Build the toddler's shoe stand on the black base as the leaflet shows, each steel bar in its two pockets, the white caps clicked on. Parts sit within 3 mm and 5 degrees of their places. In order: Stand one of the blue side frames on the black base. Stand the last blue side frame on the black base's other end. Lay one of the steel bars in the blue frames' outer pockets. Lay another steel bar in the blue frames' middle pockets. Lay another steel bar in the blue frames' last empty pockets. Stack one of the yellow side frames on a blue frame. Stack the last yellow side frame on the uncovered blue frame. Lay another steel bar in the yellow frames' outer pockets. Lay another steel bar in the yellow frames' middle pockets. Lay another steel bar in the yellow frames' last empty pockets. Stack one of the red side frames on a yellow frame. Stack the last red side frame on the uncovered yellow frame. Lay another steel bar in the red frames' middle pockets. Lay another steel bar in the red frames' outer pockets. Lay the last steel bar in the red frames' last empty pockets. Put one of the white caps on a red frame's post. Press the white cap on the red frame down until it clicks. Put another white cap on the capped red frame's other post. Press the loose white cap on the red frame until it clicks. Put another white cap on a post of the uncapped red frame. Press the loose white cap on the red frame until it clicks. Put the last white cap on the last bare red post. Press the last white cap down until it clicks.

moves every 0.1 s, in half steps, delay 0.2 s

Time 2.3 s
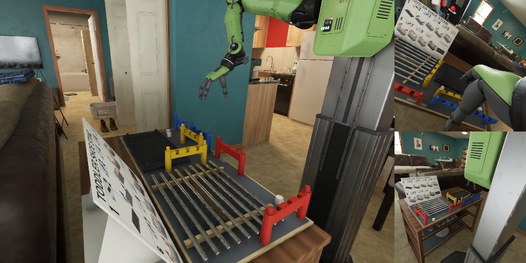C520 R517541485500600500407500464096t515488623i521606624m504606625r487607622e543435539

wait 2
Ri501500500r500489501
Ri502500500m501500500r500458494
Ri502500500m502500500r502437467
Rm502500500r503450448
Rr502479458
Rr501496480
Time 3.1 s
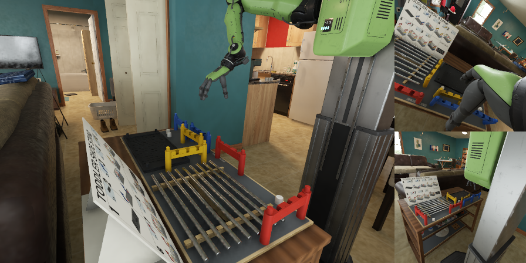C520 R517541485500600500407500464096t515488623i523605624m505606625r488550602e543435539

Rr500499493
Rt500501500i500498501m500499500r500500495
R497506510500502500500t500509501i500488501m500491500r500501496
R492518524502504499500t500511501i500486501m500488500
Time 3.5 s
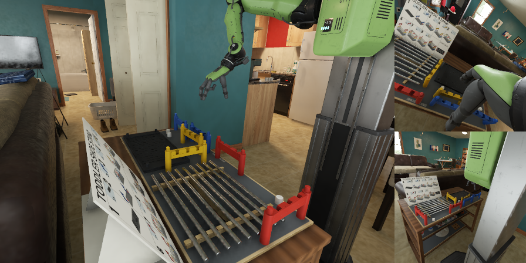C520 R517541485500600500407500464096t515488623i523605624m506606625r490539569e543435539

R487532545502508499500t500514501i501489500m500488500
R481542565504510500500t500512500i501490500m500488500
R480548580504514500500t500513500i500489500m500488500
R480550589506514500500t500513500i500489500m500488500
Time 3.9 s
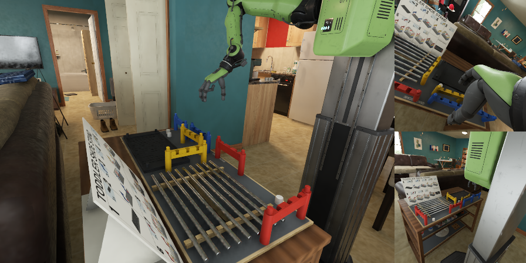C520 R516545490500600501406501467078t515499624i523591626m506595625r490540566e546438543

R481550592506514500500t500512500i500489500m500488500
R482548596506514500500t500510500i500488500m500488500
R483544598504514500500t500509500i500494500m500489500
R486540599504514500500t500502500i500495500m500495500
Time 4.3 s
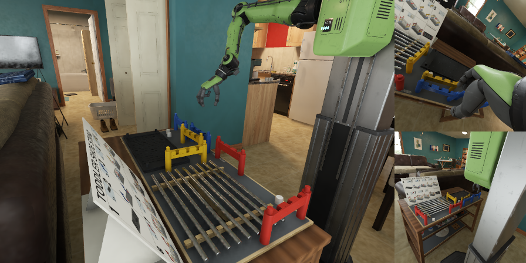C520 R511556510501600505403502477045t515517624i524576626m506577625r490540566e557449554

R489538602504514500500t500503500m500497500
R491534603504514500500t500501500
R492528599504512500500t500507499i499495499m500496499r500500499
R496524593505510502500t500502499i500498499m500498499r500500499
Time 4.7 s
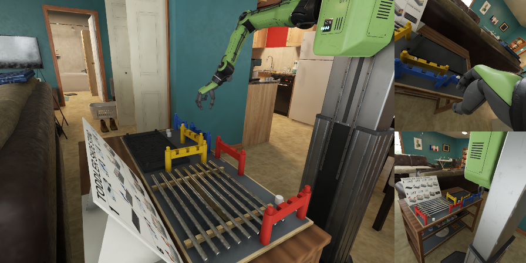C520 R509563528501600507401502486033t515522624i524570626m506570625r490540566e564455558

R499518577503510501500t500501500i500501500m500501500r500500501
R500512558503508501500r500500501
R500506534
R499502513
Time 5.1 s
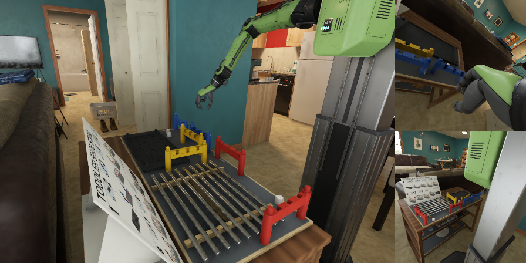C520 R509569549501600509400502494028t515525624i524568625m506568625r490540566e572461562

hold
hold
hold
R502500499 B499500503
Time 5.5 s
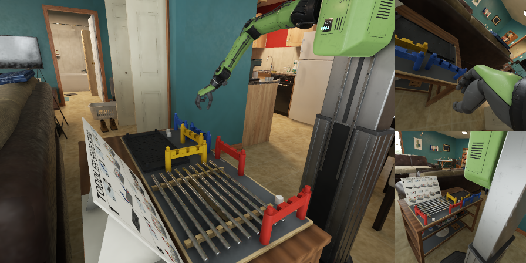C520 R508569552501599510400502495029t515525624i524569626m506569625r490540566e573461562

B495500513
B489500526
R499498498 B483499541
B479499552
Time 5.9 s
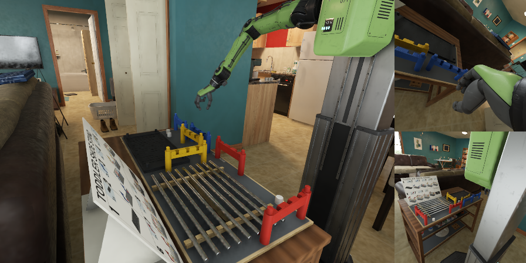C520 R507570548501599510400502492029t515525624i524569626m506569625r490540566e571461560

R501498497 B475499562
B472498569
R499500498 B469498577
B467498580
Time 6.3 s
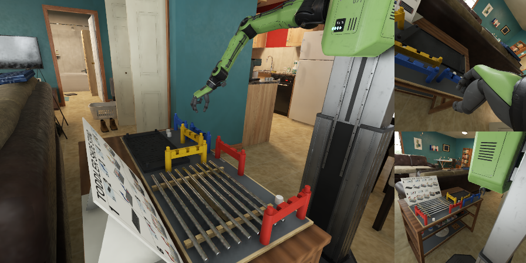C520 R502569532499599510402502478029t515525624i524569626m506569625r490540566e565461555

B466498580
R502498499 B467498580
B469498577
B471498572
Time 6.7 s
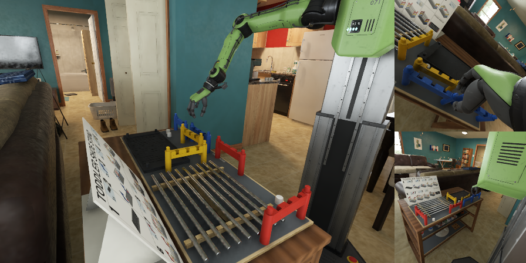C520 R499569506497599510410502457029t515525624i524569626m506569625r490540566e554461542

B474498564
B478498554
R501500502 B483499541
R499500503 B488499528
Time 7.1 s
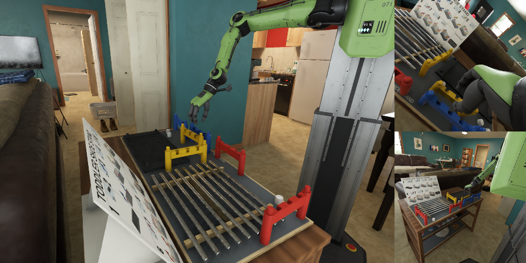C520 R501569481495599509421502438029t515525624i524569626m506569625r490540566e547461526

B493499515
R499502503
hold
hold
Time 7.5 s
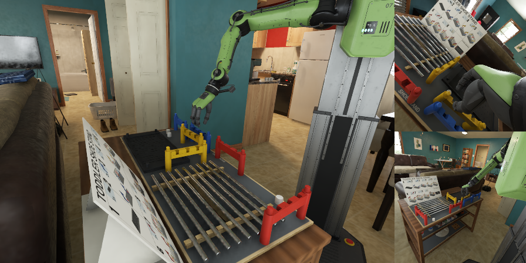C520 R503569475495599509425502434029t515525624i524569626m506569625r490540566e546461523

hold
hold
R495506517499504498500 B500500500
R490514536498510494500
R484522559497516491500
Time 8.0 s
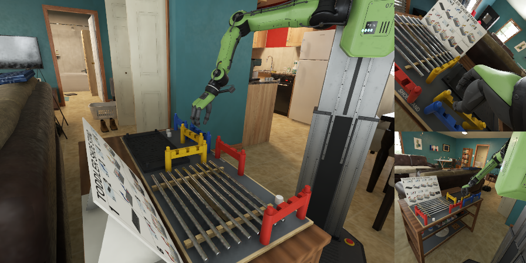C520 R503570475495599509425502434029t515525624i524569626m506569625r490540566e547461523

R481524575494520489500
R481524586492522490500
R484522585492520495500
R489522557492514503500
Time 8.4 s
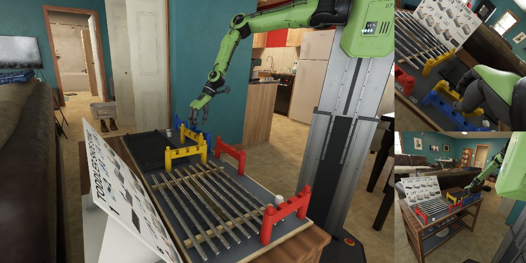C520 R500574488502600505418505443029t515525624i524569626m506569625r490540566e550465528

R496526525493506509500
R501524504495502508500
R503518497496500508500
hold
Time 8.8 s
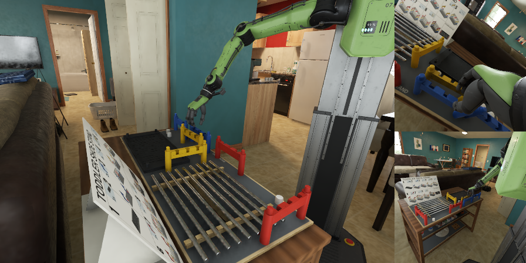C520 R498578498501600500413501450029t515525624i524569626m506569625r490540566e556472534

hold
hold
R500504500498500501500
R502508499497500503500
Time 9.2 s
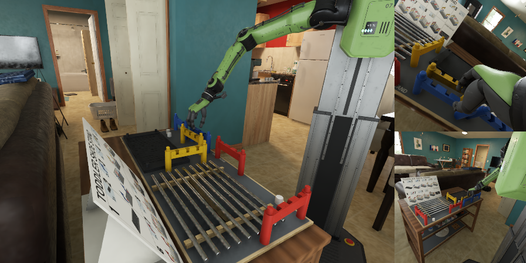C520 R498581498498600499413497450029t515525624i524569626m506569625r490540566e559477536

R502520499496500506500
R502528499495500508500
R503532501495500508500
R502528499496500508500
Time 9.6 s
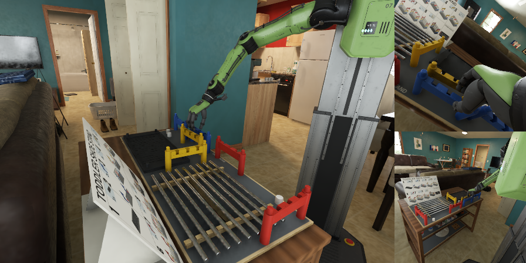C520 R498584498494600496414493450029t515525624i524569626m506569625r490540566e563484537

R502522499498500505500
R500514500
hold
hold
